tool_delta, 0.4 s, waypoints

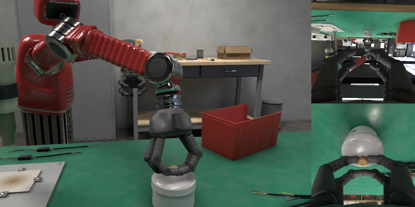R 45 289 522, 11 93 -34, 95 0 30, 14, tips 18 -15 129, 18 15 130, -18 5 130, -18 -6 129. L -91 197 1049, 13 21 -97, 99 0 14, 34, tips 18 25 147, 18 -25 147, -18 -25 147, -18 25 147. Camera 366, 0 23 97, 100 0 0

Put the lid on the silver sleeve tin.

R501500502501500500502t500499500i500501500m500500499r500499500 L500500501500500499499t500500500i500501500m500500500r500501501
